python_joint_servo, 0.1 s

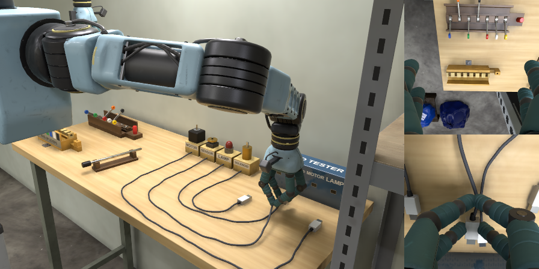R joints 96 79 -118 97 -92 67 106, 425 -445 46, 1 -1 -100, -2 100 -1, 0, tips 19 -2 131, 19 8 132, -19 13 130, -19 -13 130. L joints -20 133 21 96 -51 81 -71, 458 354 313, 0 0 -100, 0 -100 0, 112, tips 19 66 131, 19 -66 131, -19 -66 131, -19 66 131. Torso joints 743. Base. Camera -254 -794 496, 70 61 -37, 66 -75 0
right.servo_j([1.667, 1.384, -2.060, 1.688, -1.609, 1.173, 1.857])
right.gripper.move(0.000)
right.move_thumb(0.019, -0.002, 0.131)
right.move_index(0.019, 0.008, 0.132)
right.move_middle(-0.019, 0.013, 0.130)
right.move_ring(-0.019, -0.013, 0.130)
left.servo_j([-0.357, 2.313, 0.361, 1.679, -0.892, 1.419, -1.245])
left.gripper.move(0.112)
left.move_thumb(0.019, 0.066, 0.131)
left.move_index(0.019, -0.066, 0.131)
left.move_middle(-0.019, -0.066, 0.131)
left.move_ring(-0.019, 0.066, 0.131)
torso.move(0.743)
base.move(0.000, 0.000, 0.000)

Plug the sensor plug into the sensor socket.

right.servo_j([1.688, 1.231, -2.079, 1.647, -1.563, 1.164, 1.971])
right.move_thumb(0.019, 0.031, 0.104)
right.move_index(0.019, -0.038, 0.087)
right.move_middle(-0.019, -0.032, 0.093)
right.move_ring(-0.019, 0.031, 0.093)
left.servo_j([-0.354, 2.312, 0.360, 1.680, -0.892, 1.421, -1.245])
torso.move(0.742)
